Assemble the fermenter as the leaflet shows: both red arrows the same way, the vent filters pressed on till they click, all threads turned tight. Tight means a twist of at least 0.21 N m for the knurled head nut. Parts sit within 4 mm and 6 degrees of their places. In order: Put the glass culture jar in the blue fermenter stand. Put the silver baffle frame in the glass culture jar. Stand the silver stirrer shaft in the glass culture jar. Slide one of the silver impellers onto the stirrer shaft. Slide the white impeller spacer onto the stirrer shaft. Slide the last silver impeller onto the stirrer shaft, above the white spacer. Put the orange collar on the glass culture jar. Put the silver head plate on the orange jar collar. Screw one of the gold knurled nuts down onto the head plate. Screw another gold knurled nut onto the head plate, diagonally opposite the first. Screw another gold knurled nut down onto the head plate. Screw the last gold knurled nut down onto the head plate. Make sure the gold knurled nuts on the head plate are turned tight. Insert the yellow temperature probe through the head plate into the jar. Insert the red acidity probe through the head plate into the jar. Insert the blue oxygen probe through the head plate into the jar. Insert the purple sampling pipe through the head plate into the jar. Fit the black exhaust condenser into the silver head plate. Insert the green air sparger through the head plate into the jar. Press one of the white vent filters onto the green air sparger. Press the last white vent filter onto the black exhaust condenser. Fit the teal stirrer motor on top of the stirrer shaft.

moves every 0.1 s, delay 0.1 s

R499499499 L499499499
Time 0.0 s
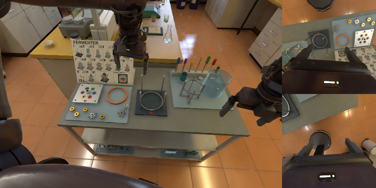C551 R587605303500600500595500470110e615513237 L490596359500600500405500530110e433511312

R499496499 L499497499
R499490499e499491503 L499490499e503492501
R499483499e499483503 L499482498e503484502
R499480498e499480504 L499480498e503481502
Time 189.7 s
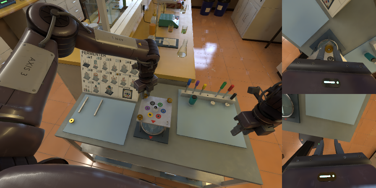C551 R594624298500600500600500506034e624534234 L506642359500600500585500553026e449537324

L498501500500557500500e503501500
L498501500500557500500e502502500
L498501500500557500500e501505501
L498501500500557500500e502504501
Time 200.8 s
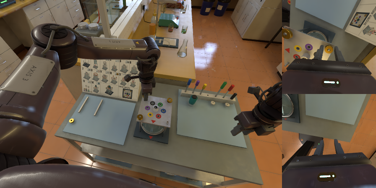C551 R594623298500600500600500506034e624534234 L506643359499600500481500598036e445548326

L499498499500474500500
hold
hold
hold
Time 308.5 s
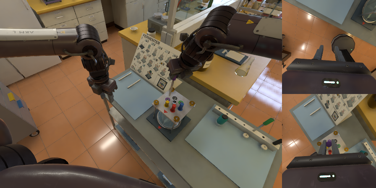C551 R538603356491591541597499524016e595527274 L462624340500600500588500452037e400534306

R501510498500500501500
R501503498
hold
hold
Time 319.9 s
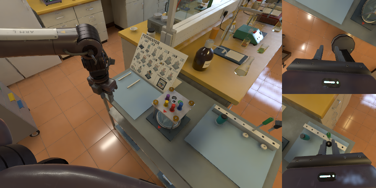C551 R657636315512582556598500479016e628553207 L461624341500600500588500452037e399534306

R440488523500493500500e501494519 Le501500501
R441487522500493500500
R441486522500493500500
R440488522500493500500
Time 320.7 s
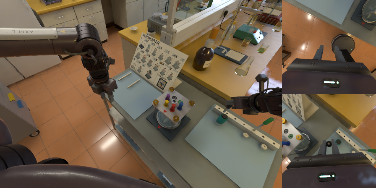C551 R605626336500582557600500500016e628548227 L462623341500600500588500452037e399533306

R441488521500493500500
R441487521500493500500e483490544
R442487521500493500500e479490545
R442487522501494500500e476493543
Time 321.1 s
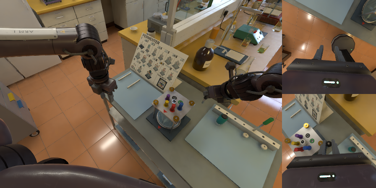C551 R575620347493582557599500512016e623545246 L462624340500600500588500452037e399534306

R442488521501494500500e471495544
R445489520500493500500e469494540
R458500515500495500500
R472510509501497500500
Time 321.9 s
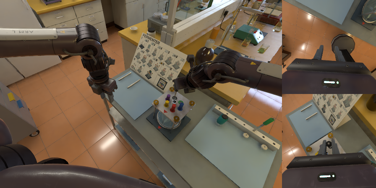C551 R546622359486582556597500524016e607545269 L462623340500600500588500452037e400533305

hold
hold
hold
hold
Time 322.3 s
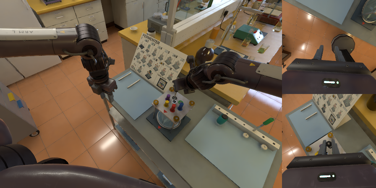C551 R546623359486582556597500524016e607545269 L462623340500600500588500452037e400533305

R502499498
hold
hold
R501499498
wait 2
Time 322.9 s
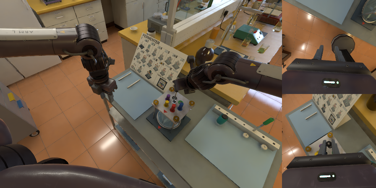C551 R546623359486582556597500524016e607545269 L462623340500600500588500452037e400533306

R501501499
R501504498
R501505498
R501504498
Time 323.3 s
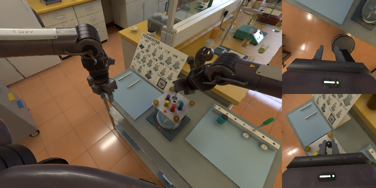C551 R546624359486582556597500524016e608546269 L462623340500600500588500452037e400533306

R501504498
R501504498
R501504499
R500505499
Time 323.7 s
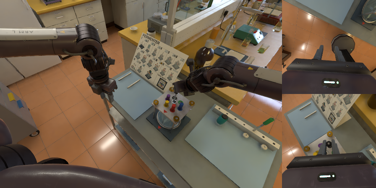C551 R547626359486582556597500524016e608547269 L462623340500600500588500452037e400533306

R500505499
R500504499
hold
hold
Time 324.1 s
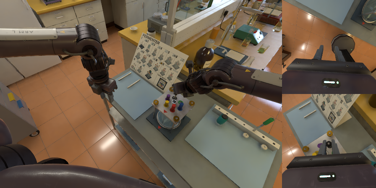C551 R546628359486582556597500524016e607548269 L462623340500600500588500452037e400533305

R501499498
Re498497502
hold
hold
R500507498
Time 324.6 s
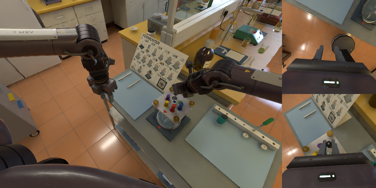C551 R546629359486582556597500524016e607548270 L462624340500600500588500452037e400534306

R500514498
R501515499
R501512499
R500510498
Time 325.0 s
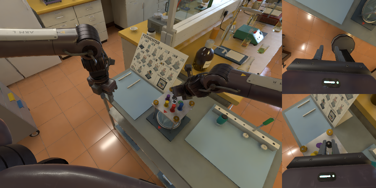C551 R546634359486582556597500524016e607550270 L462624340500600500588500452037e400534306

R500508498500500500510
hold
R501500499
hold
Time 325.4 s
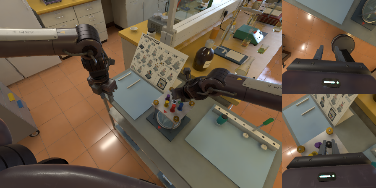C551 R546637359486582556597500524016e606552271 L462624340500600500588500452037e400534306

hold
hold
hold
hold
R500489499
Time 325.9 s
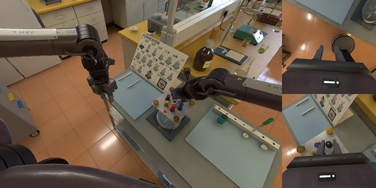C551 R546638359486582556597500524026e606552270 L462624340500600500588500452037e400534306

R500479499
R501473498e500485500
R501469498
R502464498
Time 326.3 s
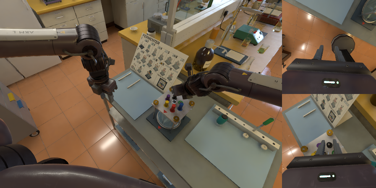C551 R546630359486582556597500524026e607548270 L462624340500600500588500452037e400534306

R508464496
R527477491499500500500
R547493485498500499500e522495473
R557504482497500499500e523498469
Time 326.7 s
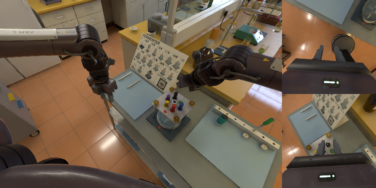C551 R549617358486582556597500524026e611543264 L462624340500600500588500452037e400534305

R558506482497500500503e521502469
R557507481497500500500e519506469
R557507482498500499500e516506470
R557508482498500499500e513503471
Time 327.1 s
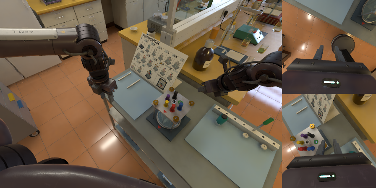C551 R573618351487584552597500524026e621543249 L462623340500600500588500452037e399533306

R557507482498500499504
R557507481497500499500
R557508481497500499500
R557507482497501499500
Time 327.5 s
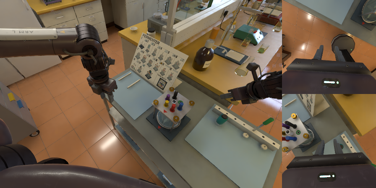C551 R603622342488586549597500524030e626545236 L462623340500600500588500452037e399534306

R557507482497501499500e503500488
R557507482498500499503e501500494
R557506482498500499500e500500498
R556507481497500499500
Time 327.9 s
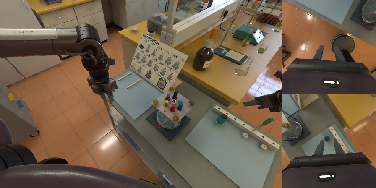C551 R625626335489588546597500524033e628546229 L462624341500600500588500452037e399533306

R554506483498500499500
R547508485498500499500
R538510487498501499500
R522512493
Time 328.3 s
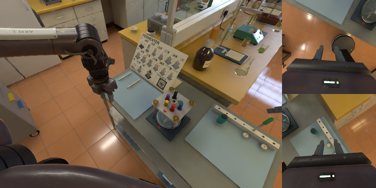C551 R652629326489590542597500524033e627547230 L462623341500600500588500452037e399533306

R508514497
R501508498
hold
hold
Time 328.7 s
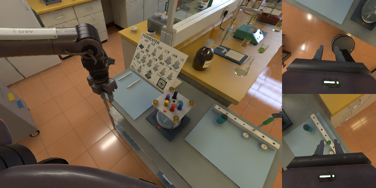C551 R658635324490590541597500523033e627549232 L461623340500600500588500452037e399533306

hold
hold
R498499500
R497499500
hold
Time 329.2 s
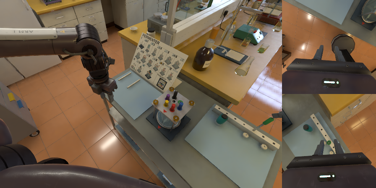C551 R658635324490590541597500523033e627549232 L461623341500600500588500452037e399533306

hold
hold
R499508499500499500500
R499517499499499500500
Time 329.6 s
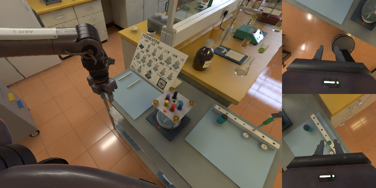C551 R658635324490590542597500523033e627549232 L461623341500600500588500452037e399533306

R499522500
R498523500
R499520499
R499514499
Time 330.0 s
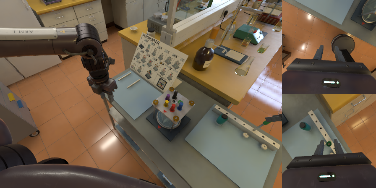C551 R658644324490591540597500524033e627552235 L461623340500600500588500452037e399533306

R499506498
hold
R498499499
R498499499500500500467
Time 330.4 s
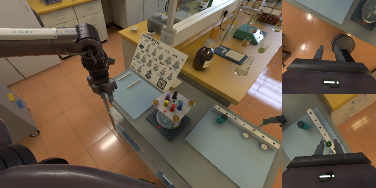C551 R658648324490591541597500524033e626554236 L461623340500600500588500452037e399533306

hold
hold
hold
hold
hold
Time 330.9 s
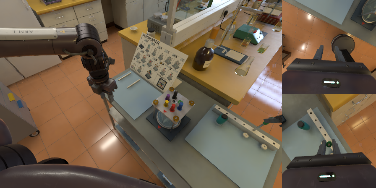C551 R658648324490591540597500524020e626554236 L461623340500600500588500452037e399533306

hold
hold
R499489499e500494503
R499478499e500488500
R499471499
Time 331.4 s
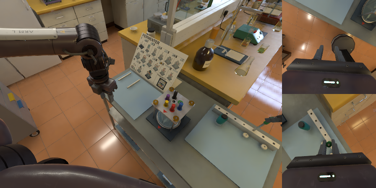C551 R658646324490591540597500524016e626553236 L461623340500600500588500452037e399534306

R498468499
R498463499
R494462500
R477465505
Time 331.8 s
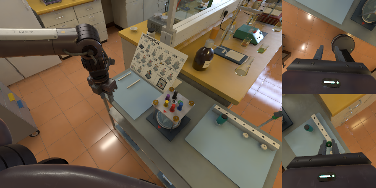C551 R658631324490591541597500524016e627548233 L461623340500600500588500452037e399534306

R458470509
R447476511e500491496
R443480513e499492501
R441482514e498494507
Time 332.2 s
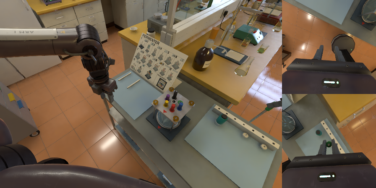C551 R642621328490591541597500524016e627544229 L461624341500600500588500452037e399534306

R441482513e497493511
R442482513e495491517
R442482513e494492520
R441482513e492490523
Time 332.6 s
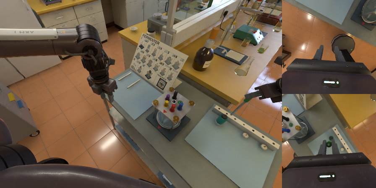C551 R614612336490591540597500524016e626540232 L462624341500600500588500452037e399534306

R441482513e489487527
R442482513
R442482512
R443483512
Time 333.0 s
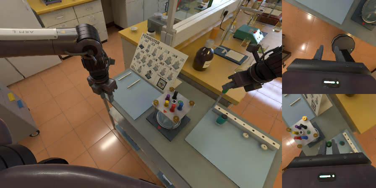C551 R588604342490591540597500524016e622535243 L462624340500600500588500452037e399533306

R443483513e476485535
R443482512
R446484511
R459496508
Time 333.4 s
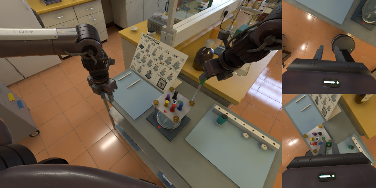C551 R566597348490591540597500524016e613529257 L462624340500600500588500452037e399533306

R474508505
R488515502
R498516500
R502510498
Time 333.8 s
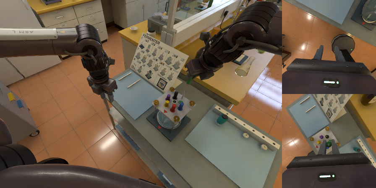C551 R553601351490591540597500524016e607530265 L462624340500600500588500452037e400533305

hold
hold
hold
hold
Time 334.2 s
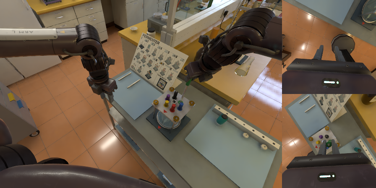C551 R553602351490591541597500524016e607531266 L462624340500600500588500452037e400533306

hold
R503500498
Re499497500
hold
hold
